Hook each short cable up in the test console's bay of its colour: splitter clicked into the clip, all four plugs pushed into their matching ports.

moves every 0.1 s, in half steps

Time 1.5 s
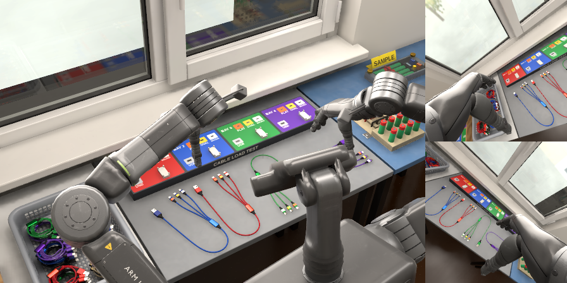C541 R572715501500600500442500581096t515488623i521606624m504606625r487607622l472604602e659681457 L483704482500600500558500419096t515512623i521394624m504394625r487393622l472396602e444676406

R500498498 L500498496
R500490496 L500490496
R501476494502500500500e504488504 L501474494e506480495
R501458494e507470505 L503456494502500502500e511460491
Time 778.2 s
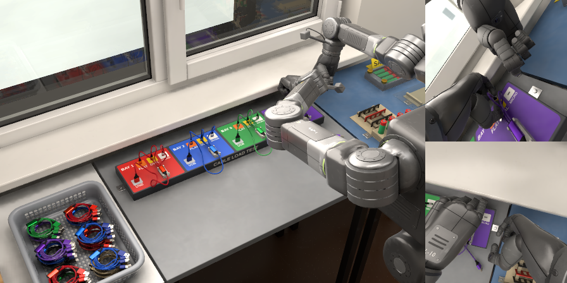C541 R588768616497562422479576561010t518530606i517564608m506543574r490540566l479539559e633702572 L565776619480596519510521403005t517467606i518439608m507456574r490460567l479461560e545717515

hold
L502498498t501496500i501505500
hold
L504498498t500496500i500505500
Li500505500
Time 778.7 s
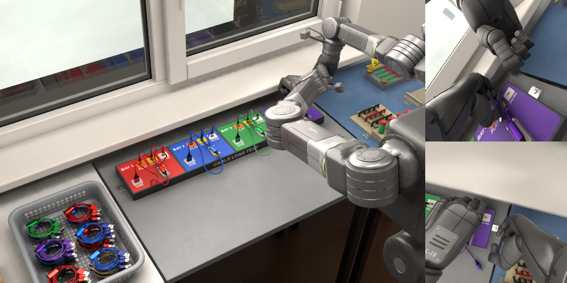C541 R588768616497562422479576561010t518530606i517564608m506543574r490540566l479539559e633702572 L565776619480596519510521403000t518464606i519443608m507456574r490460567l479461560e545717515

Li501505500
L500498496t500502500i500501500
Lt501498499i501503498m500500499r500500499l500500499
Lt501495497i501506496m500500497r500500497l500500497
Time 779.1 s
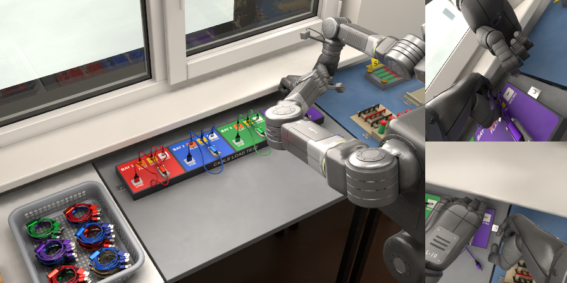C541 R588768616497562422479576561010t518530606i517564608m506543574r490540566l479539559e633702572 L565776619480596519510521403000t517464606i519446608m507456574r490460566l479461560e545717515

Lt501493496i501508496l501500497
L500498498m500500497r500500497
Lt501493497m500500497r500500497l501499497
Lm500500497
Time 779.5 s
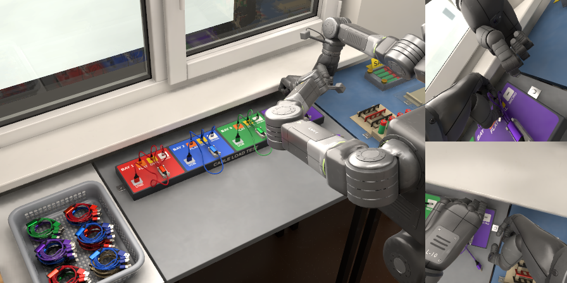C541 R588768616497562422479576561010t518530606i517564608m506543574r490540566l479539559e633702572 L565776619480596519510521403000t517464606i519447608m507456570r490460563l479461556e545717515

Lm500500497r500500497l500500498
Lt502491495i502508495m500500497r500500497l500500498
R502500498500498504500 Lt502487493i503511493m500500497l500500498
R504502500501494506500e525536510 L500496496502496496500m500500497r500499497l500499498
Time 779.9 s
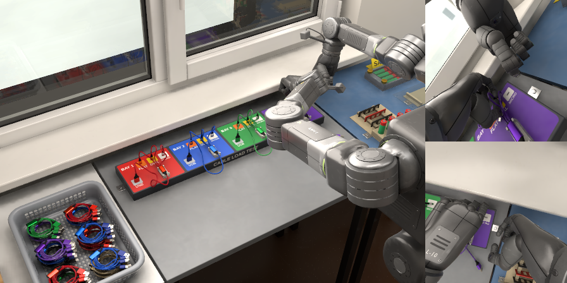C541 R588768616497562422478576561010t518530606i517564608m506543574r490540566l479539559e633702572 L565776619480596519510521403000t517463606i521448608m507456567r490460559l479460553e545717515

R508504499499492510500e541552510 L498494496501488490500i501511492m500500497l500499498
R514506495499492514500e547560514 L495492494502482484500t503487493i503512492r500499498
R514504495500490516500e541544506 L495492494504478480500
R516502495501490514500e528530503 L495494490504474478500m500499499r500499499l500499499
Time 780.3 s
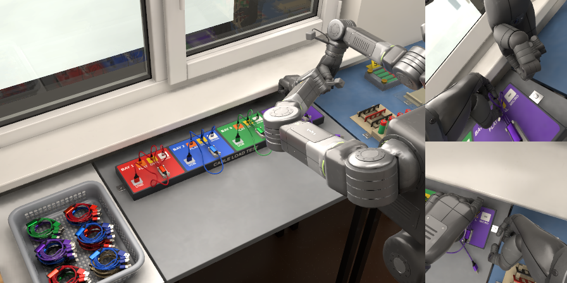C541 R590769616497562422468574560010t518530606i517564608m506543574r490540566l479539559e642713574 L565775618488598519523521405000t516463606i519447608m507456564r490459557l478459552e544718514

R510502495501492510500e518516502 L495496490502474476500
R508500495501494508500e510508501 L493496491504474474500
Re504504502 L495500490504472474500r499499499
L495500490504474476500
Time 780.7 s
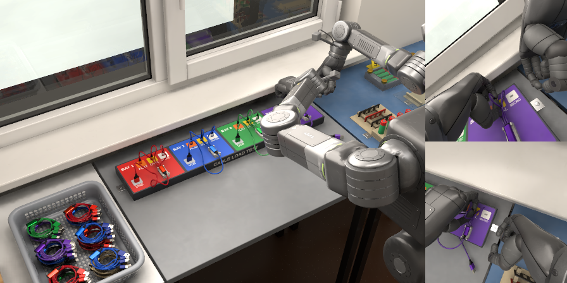C541 R591770616497562422461571558010t518530606i517564608m506543574r490540566l479539559e646717574 L564775617503598520545516412000t516463606i519447608m507455563r490458556l478458551e543720513

L495500492502478480500
L495498492502482484500
L497498494501488490500
hold
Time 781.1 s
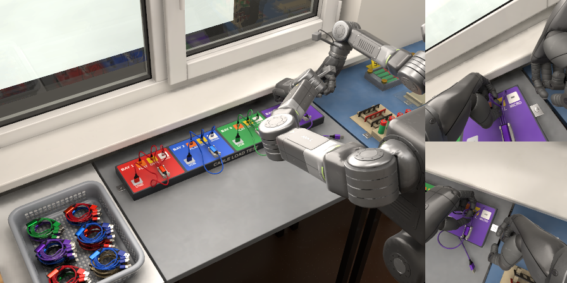C541 R591770616497562422461571558010t518530606i517564608m506543574r490540566l479539559e646717574 L564776616512597522558511419000t516463606i519447608m507455563r489458556l478458551e542723512

hold
hold
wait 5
L500498498502502498500
L502498498502502496500
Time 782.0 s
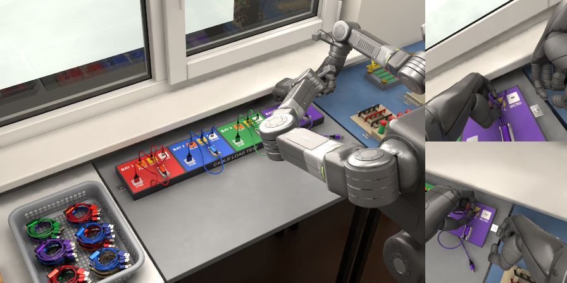C541 R591770616497562422461571558010t518530606i517564608m506543574r490540566l479539559e646717574 L564776616512597522557511419000t516463606i519447608m507455563r489458556l478458551e542723512

L502500498501502494500
L502498498503502494500
L500500498503502494500
L500498498501502494500
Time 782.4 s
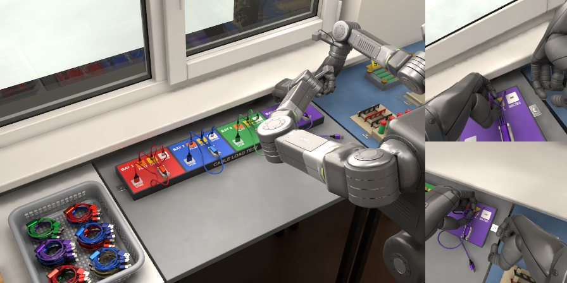C541 R591770616497562422461571558010t518530606i517564608m506543574r490540566l479539559e646717574 L565776616517596524557510418000t516464606i519447608m507455563r489458556l478458551e541724511

hold
L500498498502500498500
hold
hold
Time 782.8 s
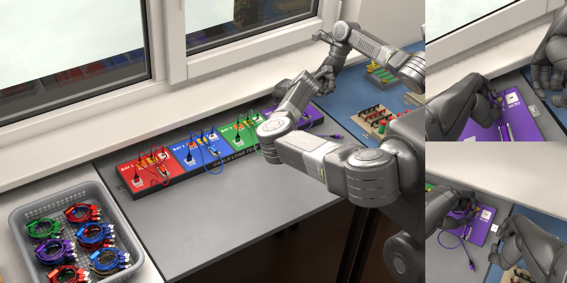C541 R591770616497562422461571558010t518530606i517564608m506543574r490540566l479539559e646717574 L565776616519595524557509418000t516464606i519447608m507455563r489458556l478458551e541724510

L500500498
L500502498
hold
L500504496
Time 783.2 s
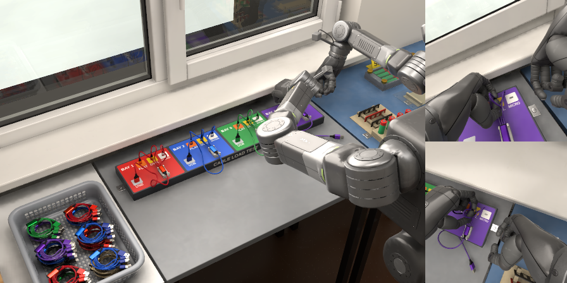C541 R591770616497562422461571558010t518530606i517564608m506543574r490540566l479539559e646717574 L565776616519595524557510418000t516464606i519447608m507455563r489457556l478458551e541724510

hold
L500506498
hold
L500506496
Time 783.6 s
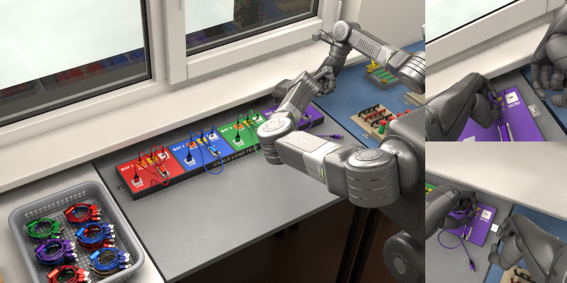C541 R591770616497562422461571558010t518530606i517564608m506543574r490540566l479539559e646717574 L565777616519595524557510418000t517464606i519447608m507455563r489457556l478458551e541724510

R500498496
hold
hold
hold
L500502496
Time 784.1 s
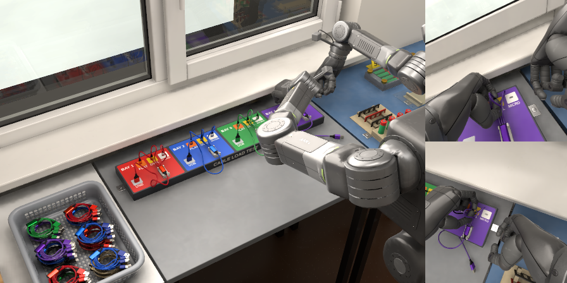C541 R591770616497562422461571558010t518530606i517564608m506543574r490540566l479539559e646717574 L565777616519595524556510418000t517464606i519447608m507455563r489457556l478458551e541724510

L500500498
L500498498
L502498498
hold
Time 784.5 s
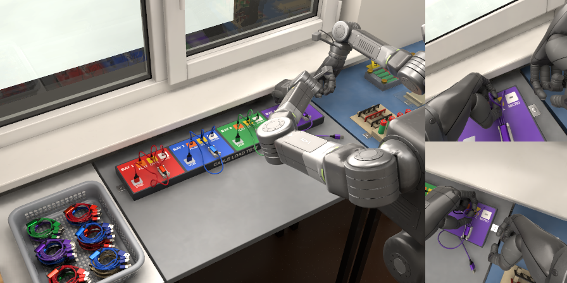C541 R591770616497562422461571558010t518530606i517564608m506543574r490540566l479539559e646717574 L565777616519595524557509418000t517464606i519447608m507455563r489457556l478458551e541724510

L500500498
hold
L500502496
hold
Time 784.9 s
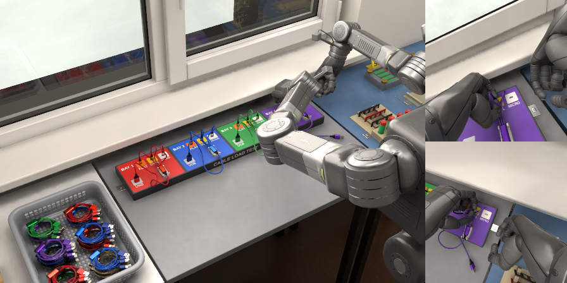C541 R591770616497562422461571558010t518530606i517564608m506543574r490540566l479539559e646717574 L565777616519595524557510418000t517463606i519447608m507455563r489457556l478458551e541724510

L500504496
hold
hold
hold
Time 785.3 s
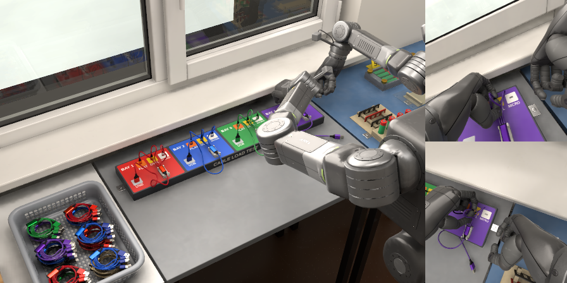C541 R591770616497562422461571558010t518530606i517564608m506543574r490540566l479539559e646717574 L565777616519595524556510418000t517463606i519447608m507455563r489457556l478458551e541724510

L500504498t503480488i504518487
L502504498t504476484i505521483
L500506496i505522482
L498508496t505476483
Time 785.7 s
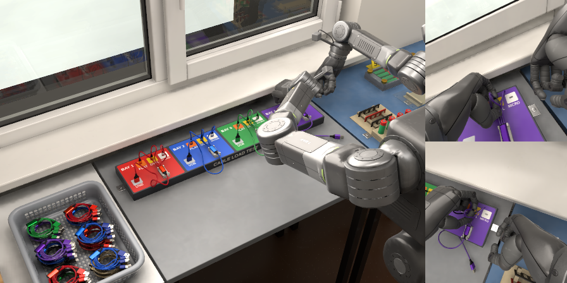C541 R591770616497562422461571558010t518530606i517564608m506543574r490540566l479539559e646717574 L565777616519595524557510418000t517463606i519447608m507455563r489457556l478458551e541724510

L498510496
L500512498
L500512496
L497514494
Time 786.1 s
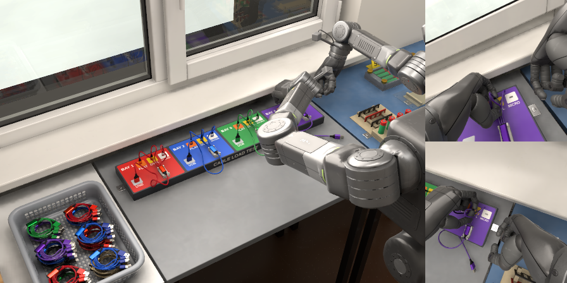C541 R591770616497562422461571558010t518530606i517564608m506543574r490540566l479539559e646717574 L565777616519595524556510418000t517463606i519447608m507455563r489457555l478458551e541725510

hold
L500514496
hold
hold
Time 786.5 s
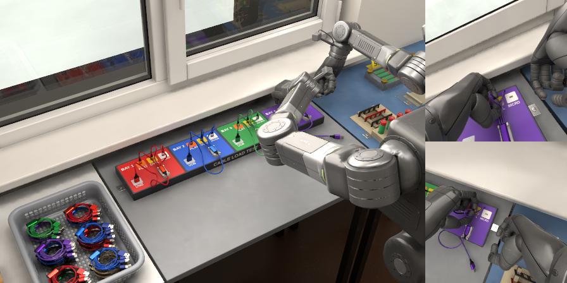C541 R591770616497562422461571558010t518530606i517564608m506543574r490540566l479539559e646717574 L565777616519595524556510418000t517463606i519447608m507455563r489457555l478458551e541725510

hold
L500516496t505472479i506525477
L500518496t505471478i506526476
L497520494
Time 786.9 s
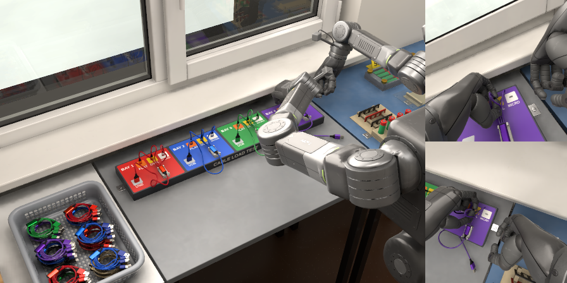C541 R591770616497562422461571558010t518530606i517564608m506543574r490540566l479539559e645717574 L565777616519595525556510418000t517463606i519447608m507455563r489457555l478458551e541725510

hold
L497522494
L500524496
L497526494
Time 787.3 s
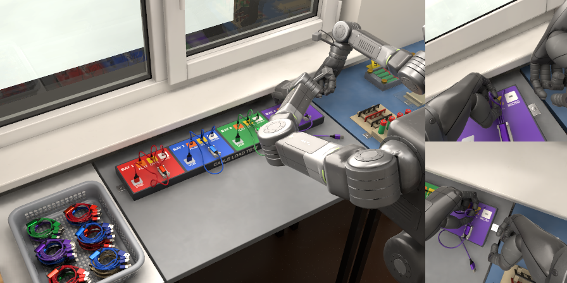C541 R591770616497562422461571558010t518530606i517564608m506543574r490540566l479539559e645717574 L565777616519595525556510418000t517463606i519447609m507455563r489457555l478458551e542725510

hold
L495526494
L497526494
hold
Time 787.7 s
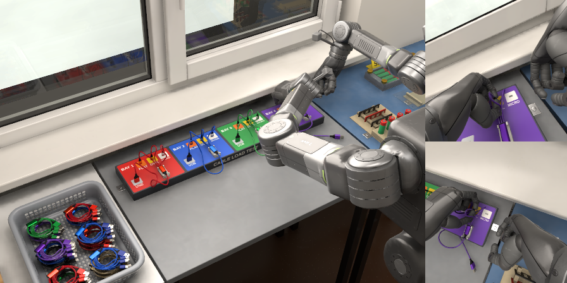C541 R591770615497562422461571558010t518530606i517564608m506543574r490540566l479539559e645716574 L565778616518595525556510418000t517463606i519447609m507455563r489457555l478458551e542725510

hold
hold
hold
hold
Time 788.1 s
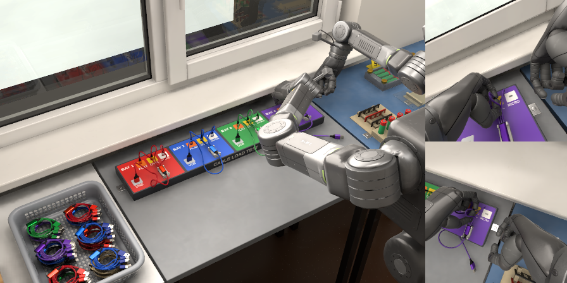C541 R591770616497562422461571558010t518530606i517564608m506543574r490540566l479539559e645716574 L565778616518595525556510418000t517463606i519447609m507455563r489457555l478458551e542725510

hold
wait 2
L498514496t505473480i506525478l500500501
L500506498t503483489i503515488m500501504r500501504e498496502
L502498498t501498498i500499497m499500507r501502508l501502505
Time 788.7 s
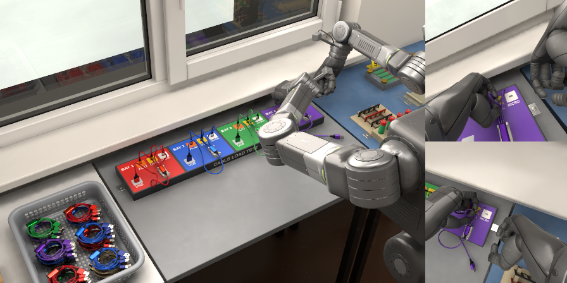C541 R591770616497562422461571558010t518530606i517564608m506543574r490540566l479539559e645717574 L565778616518595524556510418000t517463607i519447609m507455564r489457555l478458551e542724511

L502494498500500498500t501505500i499492499m499501510r501502510l501503507
L502492500i499491499m500502505r500501509
Lt501506501i499492501m500501504r500500508l501501504
L498498498i500497500m500500502r499499506
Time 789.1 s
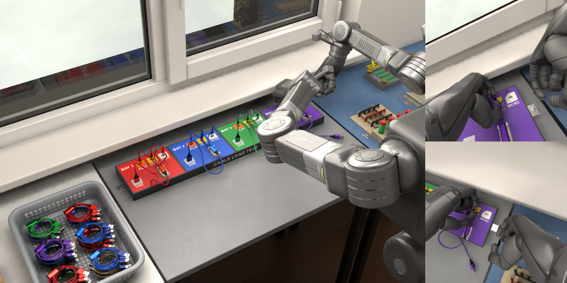C541 R591770616497562422461571558010t518530606i517564608m506543574r490540566l479539559e646717574 L565776616518595524557509418004t517467606i518438608m506457572r490460564l478461558e541723511

L494492497i499500500r500500505l501500502
L491484493i500501500r499499505l500499502
L487478491
L485474491i500501500
